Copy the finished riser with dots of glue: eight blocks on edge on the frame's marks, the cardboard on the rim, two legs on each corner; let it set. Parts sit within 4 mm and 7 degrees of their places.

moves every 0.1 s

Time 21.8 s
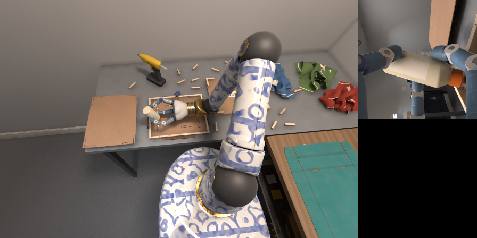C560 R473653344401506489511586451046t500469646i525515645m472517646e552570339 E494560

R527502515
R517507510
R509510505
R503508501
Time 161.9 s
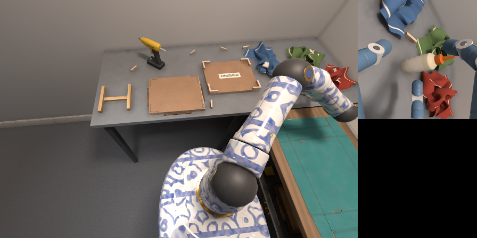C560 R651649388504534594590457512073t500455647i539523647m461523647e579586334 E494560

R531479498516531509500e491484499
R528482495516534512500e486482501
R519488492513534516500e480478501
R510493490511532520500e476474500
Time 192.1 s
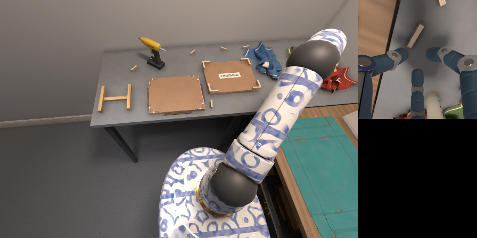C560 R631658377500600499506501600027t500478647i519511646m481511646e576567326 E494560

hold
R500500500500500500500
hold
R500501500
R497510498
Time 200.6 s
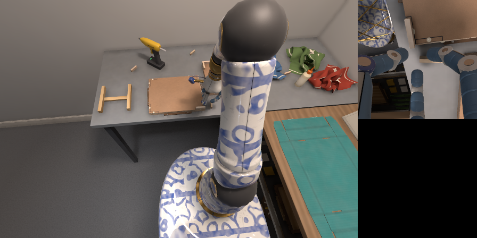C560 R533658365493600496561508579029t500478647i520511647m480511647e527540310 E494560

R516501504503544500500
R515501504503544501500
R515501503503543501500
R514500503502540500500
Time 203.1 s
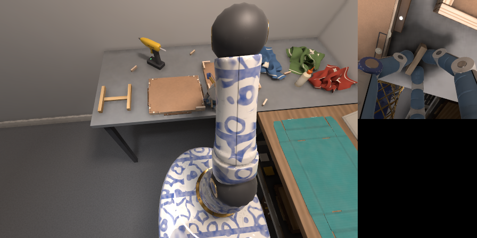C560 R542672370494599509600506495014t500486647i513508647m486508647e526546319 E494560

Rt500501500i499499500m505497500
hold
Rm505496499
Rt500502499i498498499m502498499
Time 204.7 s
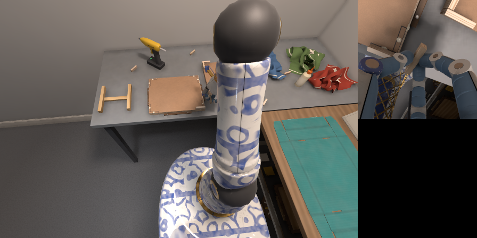C560 R537659369493599509600507502005t500486647i507506645m494506645e525540310 E494560

R478490491499490501500
R483505494499493501500
R491514498500496501500
R497512499
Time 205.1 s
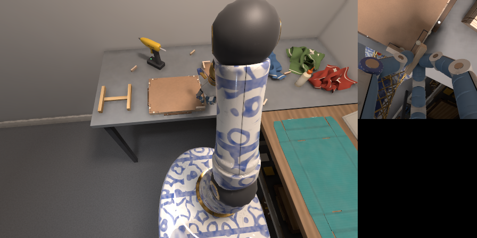C560 R531661366491599508599508511005t500486647i507506645m494506645e524539308 E494560

hold
hold
hold
R499504508500500501500
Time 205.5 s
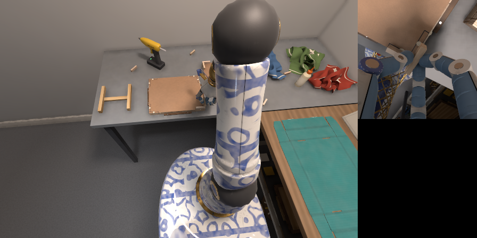C560 R531662367490599508599509511005t500486647i507506645m494506645e524539309 E494560

R499507514
R499511511e495510514
R500513503
R500512498500500500500
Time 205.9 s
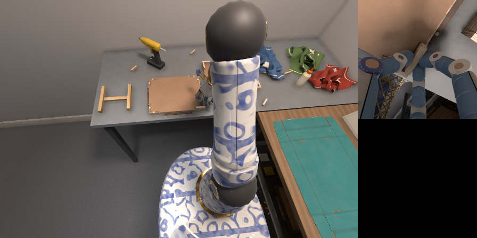C560 R531667370490599508599509511005t500486647i507506645m494506645e522543314 E494560

R501509498
R500505498
Rm503496498
Rt500503498i500498499m499498499
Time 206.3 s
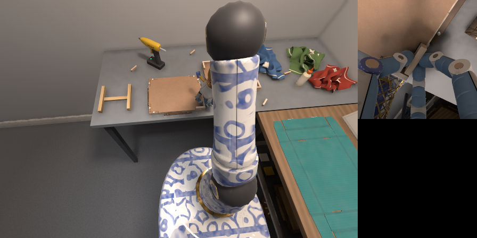C560 R531668369490599508599510511005t500486647i507506645m494506645e523543315 E494560

Rt500497499i507502501m492502501
Rt500493500i511504502m488504502
Rt500492500i512505502m487505502
hold
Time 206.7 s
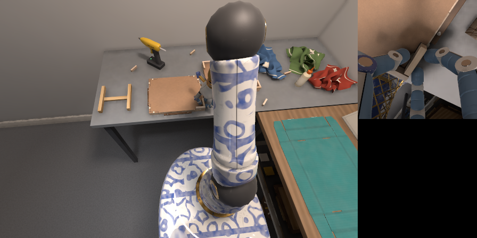C560 R531668369490599508599509511025t500479646i517510646m483510646e523543315 E494560

Rt500498500i503502500m497502500
hold
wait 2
R500487501
R502476501500501500500
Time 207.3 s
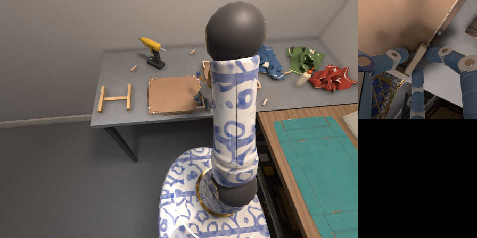C560 R531667369490599507599509511028t500478646i519511646m481511646e522543314 E494560

R509472502500503500500
R519477505499505499500
R535487510497509499500
R549496513496514498500
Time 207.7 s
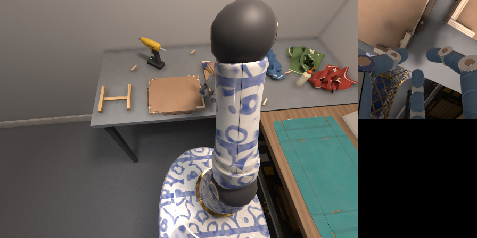C560 R539657372491599507600509503028t500478646i519511646m481511646e524540311 E494560

R562500513496517498500
R568500511496519498500
R571501506497519498500
R571501501497519498500
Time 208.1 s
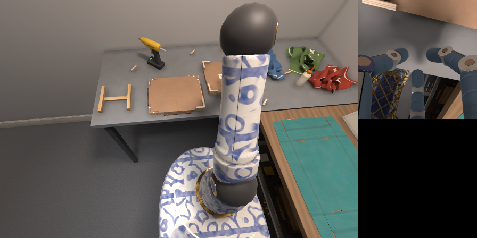C560 R566658376494600503597506477028t500478646i519511646m481511646e532547321 E494560

R571501496498519498500
R570501493498519498500
R566501489499518497500
R560500487499517497500
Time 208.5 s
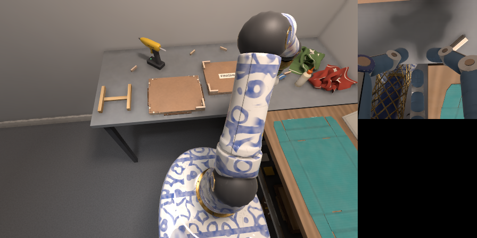C560 R595658373497600500587503451028t500478646i519511646m481511646e544554328 E494560

R545500489500513498500
R530501492500508499500
R515500496500504499500
hold
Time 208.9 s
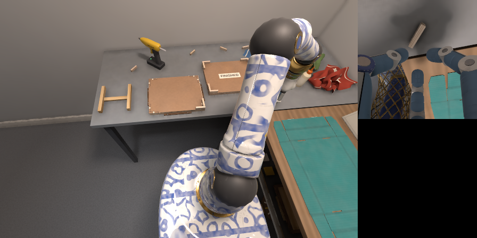C560 R609658370499600500580501440028t500478646i519511646m481511646e551557330 E494560

hold
hold
R500510503
R501521507500499500500
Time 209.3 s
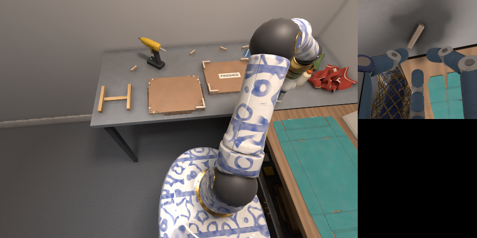C560 R609660371499600500580501439028t500478646i519511646m481511646e551558331 E494560

R501527507
R500525505
R500521503
R501517502
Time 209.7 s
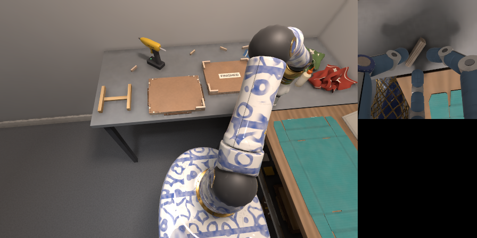C560 R610670373499600500580501440028t500478646i519511646m481511646e553564334 E494560

R500510501
hold
hold
R500500499t500503500i498499500m502498500
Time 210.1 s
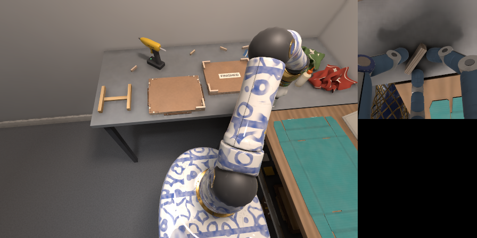C560 R610673373499600500580501440028t500478646i519511646m481511646e554565335 E494560

Rt500505500i497498500m504497500
Ri497498500
Rt500505500i496498500m504498500
Rt500505500i496498500m504498500
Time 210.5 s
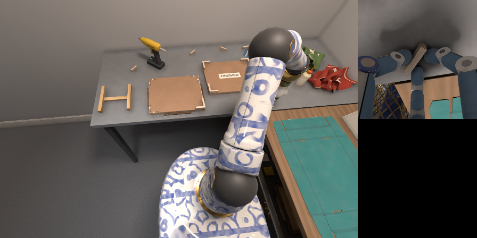C560 R610673373499600500580501440019t500483647i516510646m485509647e554565335 E494560

Rt500505500i496498500m504498500
Rt500505500i496497500m504497500
Rt500499500i496497500m500499500
Ri496497500
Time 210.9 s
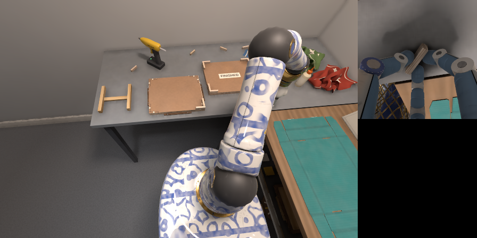C560 R610673373499600500580501440013t500486647i513508647m487508647e554565335 E494560

Rt500499499i495496499
Ri495496499
Rt500503499i498498499m503498499
Rt500507497i495497497m507496497
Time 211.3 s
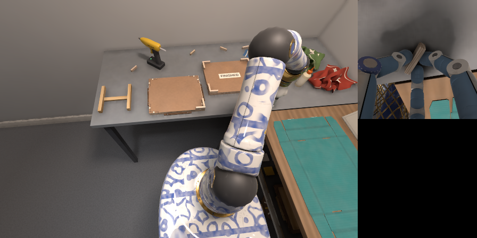C560 R610673373499600500580501440011t500484647i509506647m487507647e554565335 E494560

Rt500508497i495496496m508496496
Rm506496497
Rt500507497i498495498m502496499
Rt500506497m500496499
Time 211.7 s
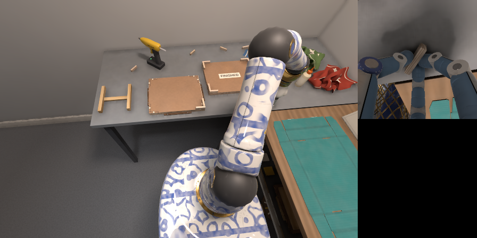C560 R610673373499600500580501440006t500486647i506506645m492506645e554565335 E494560

Ri499495498
Ri496496498m503497498
R500498500
R500487500
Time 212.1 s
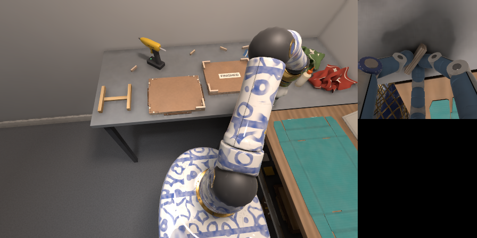C560 R610672373499600500580501440006t500486646i506506645m492506645e554565335 E494560

R498476500500499500500
R491470499500496500500
R481471498500491501500
R465476497499483501500
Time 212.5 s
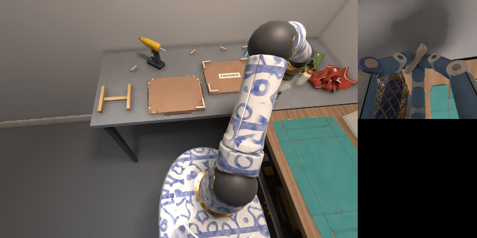C560 R606662372499600501584501445006t500486646i506506645m492506645e550558331 E494560

R450481495499476501500
R438483494499472501500i497495497e467472477
R433483493499469501500e467473474
R430485493499467502500
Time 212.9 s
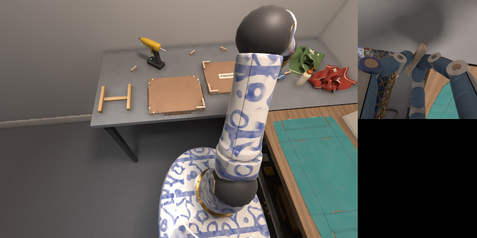C560 R582654370498600499598502481005t500486646i505506645m492506645e537547321 E494560

R429487493498467502500
R430490493498467502500
R431493493498468502500
R431495493499467502500
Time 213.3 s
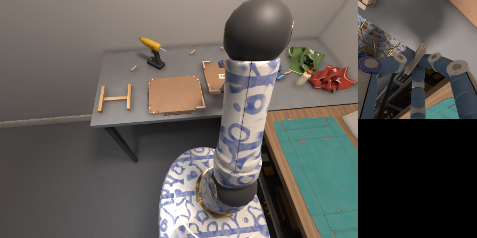C560 R553650367497600496596503528005t500486646i505506645m492506645e528539309 E494560

R430496493499467502500
R429497493499467502500
R428498493499467502500
R428501493499466502500
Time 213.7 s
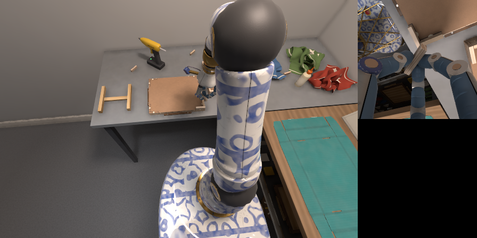C560 R524648364498600494572505570005t500486646i505506645m492506645e522536303 E494560

R428503493498466502500
R429506493498467502500
R429508493499467502500i498494498m502496498
R432510493500468502500
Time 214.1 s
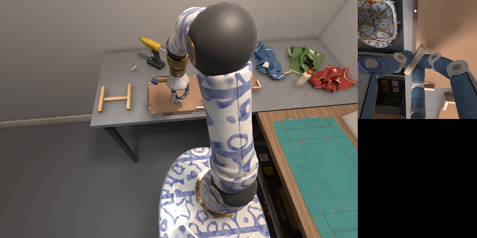C560 R494651360500600492530508595005t500486646i506506645m492506645e513539304 E494560

R435512494500470502500
R447514495499476502500i497496497m503497498
R462516496499482502500
R479519498500490502500
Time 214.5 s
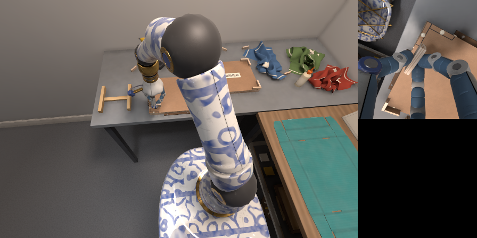C560 R472656358502600491494509599005t500485647i506506645m492506645e504545308 E494560

R490520499500495501500
R497514500
hold
hold
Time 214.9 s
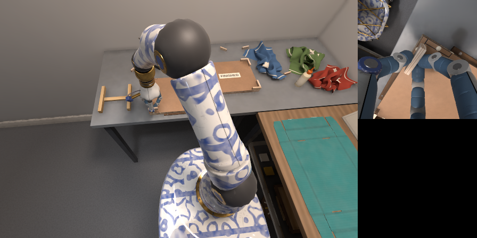C560 R469662358501600491490510599005t500485647i506506644m492506645e501548311 E494560

hold
R500508501500500501500
R500515501500500502500
R500516500
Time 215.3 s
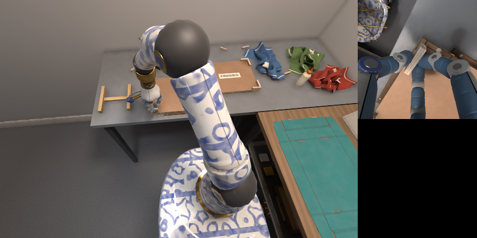C560 R469665358500600491489509599005t500485647i506506644m492506645e501549312 E494560

R500513500
R501507500
Ri497496498
R501500500499500500500t500503499i501498500m499499500
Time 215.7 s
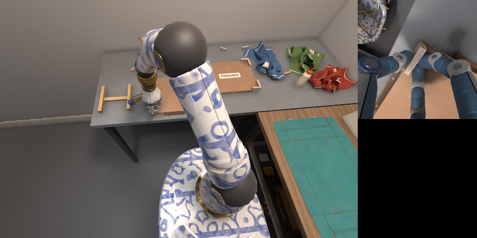C560 R469669358499600491489509599005t500485647i506506644m492506645e500550314 E494560

Rt500497499i508502501m493503501
R500500500500500500500t500493500i513505502m489505502
Rt500493500i513505502m489505502
Ri510505502m490505502
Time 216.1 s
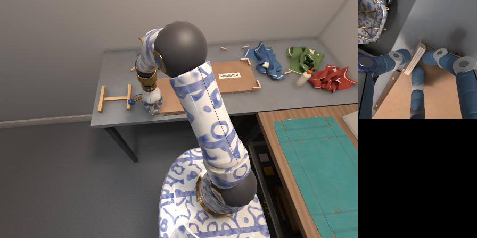C560 R469668358499600490489510599021t500480646i515509646m485509645e500550314 E494560

Rt500498500i508504501m492504502
Rm493503502
hold
Ri503502501
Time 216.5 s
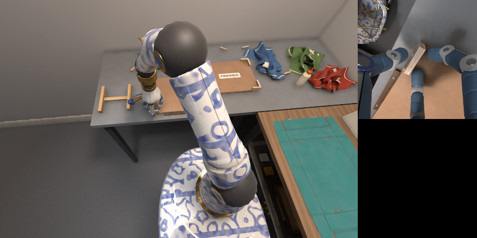C560 R469668358499600490489510599030t500478646i521512646m481511646e500550314 E494560

hold
Ri501501501
hold
R500500500i500500501
R500490500m496502502
R500479500i499500501
R501473500i498499500m501500500
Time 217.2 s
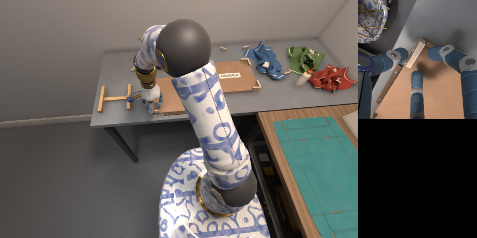C560 R469663358499600490489510599033t500478646i521512647m477513648e502548312 E494560

R501475500m503499499
R500485500i498499499m504498499
hold
hold
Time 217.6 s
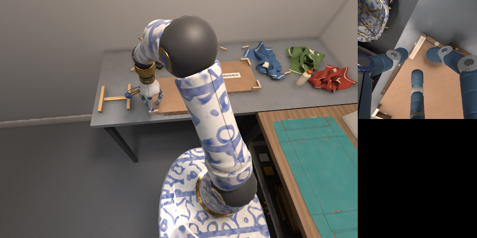C560 R469657358500600490489510599028t500478646i519511647m481511647e504546309 E494560

hold
R500499500
R500494500e497496498
R500487500e497487498
R500479500e499480499
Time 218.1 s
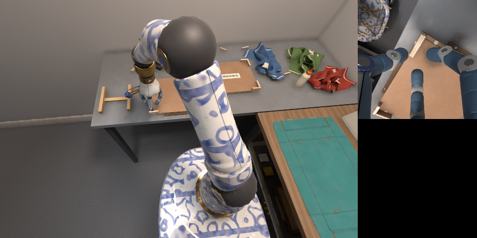C560 R469657358500600490490510599028t500478646i519511647m481511647e503545309 E494560

R500475500e501477499
R500473500e502477498
R500476499e501478499
R501482500e499480501
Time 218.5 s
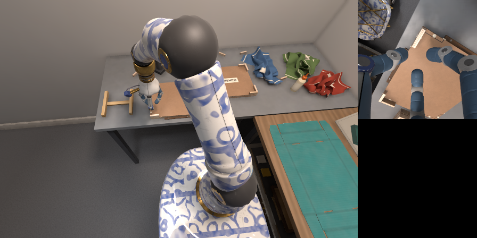C560 R469655358499600490490510599028t500478646i519511647m481511647e503545308 E494560

R500491500e498486503
R500497500e498494502
hold
hold
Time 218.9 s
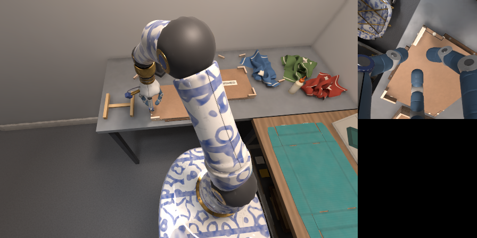C560 R469657358500600490489510599028t500478646i519511647m481511647e503546309 E494560

hold
hold
B502501497
B508502489
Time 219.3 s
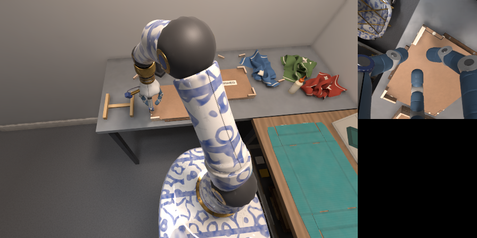C560 R469657358500600490489510599028t500478646i519511647m481511647e503546309 E494560

B515504479
B522505470
B529507461
B534508454
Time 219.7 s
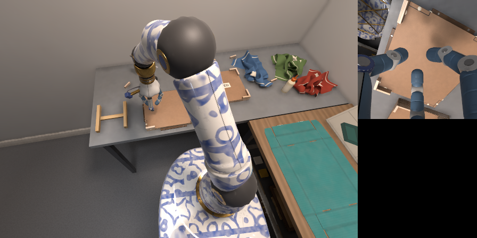C560 R469657358500600490489510599028t500478646i519511647m481511647e502546307 E494560

B539509448
B542509443
B544509440
B545510439
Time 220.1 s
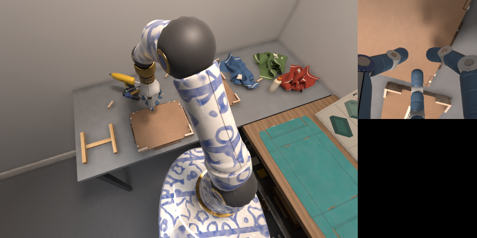C560 R469657358500600490489510599028t500478646i519511647m481511647e502546306 E494560

B544510440
B542509442
B539508447
B535508453
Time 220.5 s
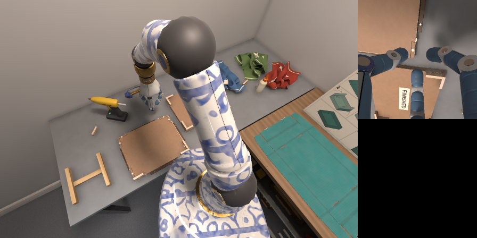C560 R469657358499599490489510599028t500478646i519511647m481511647e502546306 E494560

B529507460
B523506469
B516504478
B509502488
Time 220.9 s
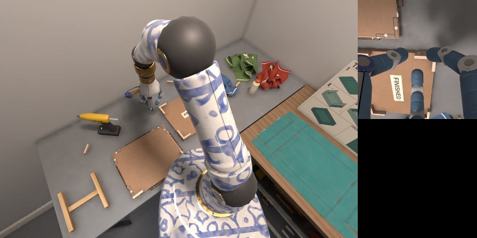C560 R469657358500599490489510599028t500478646i519511647m481511647e503546308 E494560

hold
hold
hold
hold
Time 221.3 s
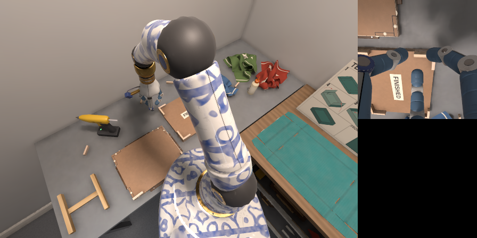C560 R469657358500600490489510599028t500478646i519511647m481511647e503546309 E494560

hold
hold
R504503512501501501500
R509506526502502502500
R514511543503503503500
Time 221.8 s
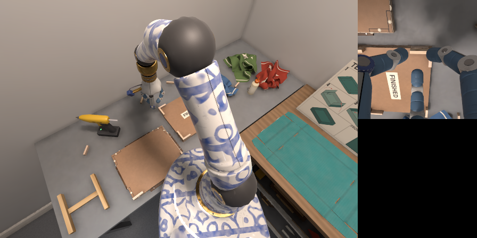C560 R471658363498600491491508599028t500478646i519511647m481511647e503547312 E494560

R518514555505503504500
R521516563506504504500
R523517566506504505500
R523517567506505505500
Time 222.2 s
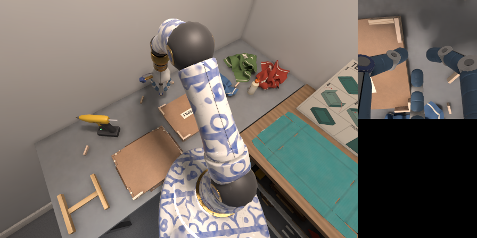C560 R478665388492600498496502600028t500478646i519511647m481511647e506558326 E494560

R522517567506505505500
R521517564506504505500
R520516560506504504500
R516512546505503503500
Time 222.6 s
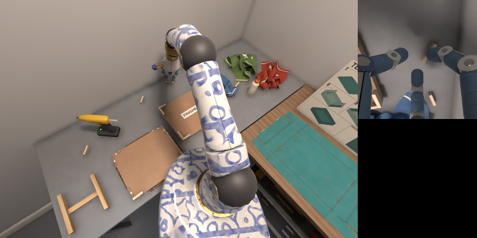C560 R487672415486599505502495600028t500478646i519511647m481511647e512575340 E494560

R510508531504502502500
R505503516503501502500
hold
hold
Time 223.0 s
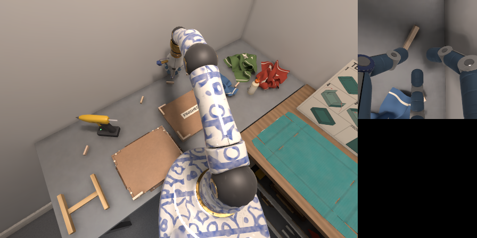C560 R490674424483598509505492600028t500478646i519511647m481511647e515582344 E494560

hold
hold
R496510499500501500500
R493521497
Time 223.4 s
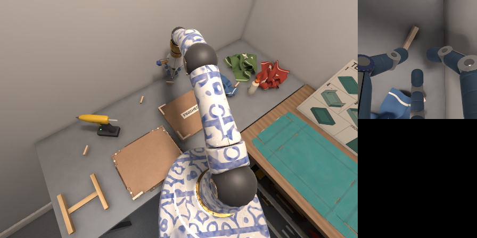C560 R489675424483598509505492600028t500478646i519511647m481511647e514583344 E494560

R492526497
R495525497500501500500
R497521499
R498518499
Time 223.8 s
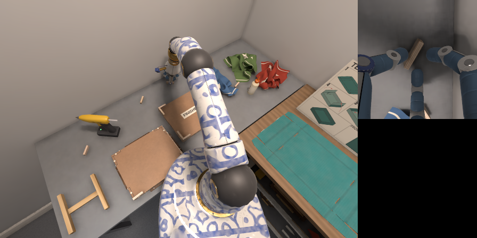C560 R487686422484598509506492599028t500478646i519511647m481511647e513588346 E494560

R499510500
hold
Rt500502500i498499500m502499500
Rt500504500i496498500m504498500
